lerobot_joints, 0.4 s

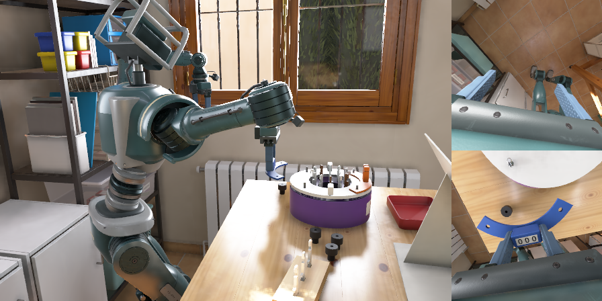R joints -48 114 59 130 -73 88 101, 329 -264 110, -2 -3 -100, -67 -75 4, 47. L joints -20 124 31 111 122 -85 35, 384 325 186, 0 0 -100, 0 -100 0, 110. Torso joints 391. Base. Camera -310 -1176 465, 46 85 -27, 88 -48 -3
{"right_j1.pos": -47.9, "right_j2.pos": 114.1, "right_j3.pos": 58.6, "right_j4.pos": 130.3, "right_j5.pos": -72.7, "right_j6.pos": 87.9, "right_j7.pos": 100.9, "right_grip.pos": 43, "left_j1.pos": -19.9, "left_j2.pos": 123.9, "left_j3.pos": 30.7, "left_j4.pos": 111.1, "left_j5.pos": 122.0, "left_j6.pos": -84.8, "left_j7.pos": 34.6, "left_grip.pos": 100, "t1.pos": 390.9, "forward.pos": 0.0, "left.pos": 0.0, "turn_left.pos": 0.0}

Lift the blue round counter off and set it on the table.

{"right_j1.pos": -50.1, "right_j2.pos": 125.6, "right_j3.pos": 44.0, "right_j4.pos": 133.9, "right_j5.pos": -80.9, "right_j6.pos": 68.0, "right_j7.pos": 109.7, "right_grip.pos": 34, "left_j1.pos": -19.9, "left_j2.pos": 123.9, "left_j3.pos": 30.7, "left_j4.pos": 111.2, "left_j5.pos": 121.9, "left_j6.pos": -84.8, "left_j7.pos": 34.7, "left_grip.pos": 100, "t1.pos": 391.4, "forward.pos": -0.1, "left.pos": -0.1, "turn_left.pos": 0.0}
